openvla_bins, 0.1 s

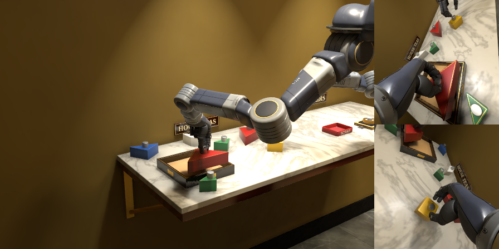R 367 17 1599, 1 95 31, -100 0 5, 37, tips 15 21 124, 24 72 125, 6 73 125, -10 40 66, -21 39 60. L 56 80 1365, 2 95 32, -31 31 -90, 15, tips 14 -31 125, 24 -60 126, 6 -62 125, -10 -43 56, -22 -42 51. Base. Camera 615, -1 -95 -31

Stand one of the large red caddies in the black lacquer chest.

128 128 128 128 128 128 97 128 128 128 128 128 128 128 128 128 128 128 128 128 128 128 128 135 131 127 127 125 2 128 128 128 128 128 128 128 128 128 128 128 128 128 128 128 128 128 128
